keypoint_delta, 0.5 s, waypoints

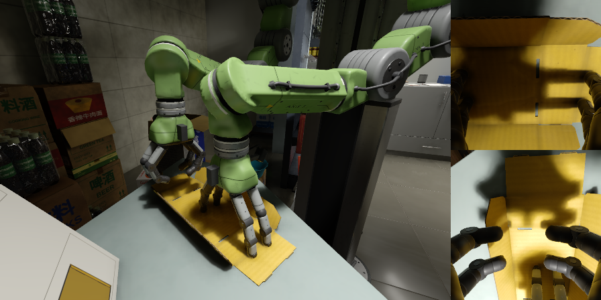R -124 246 436, -5 100 -4, 76 6 65, 42, tips 18 -30 131, 18 28 130, -18 28 130, -18 -30 130. L 6 290 331, -1 100 0, 63 0 -78, 126, tips 19 75 147, 18 -74 147, -18 -74 147, -18 74 147. Base. Camera 304, -1 38 92, 100 2 0

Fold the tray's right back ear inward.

R436511507507503505514497511t500500500i500502500m500502500r500500500 L504515501495500506509500496t500494502i500506502m500503501r500498501 B500501500
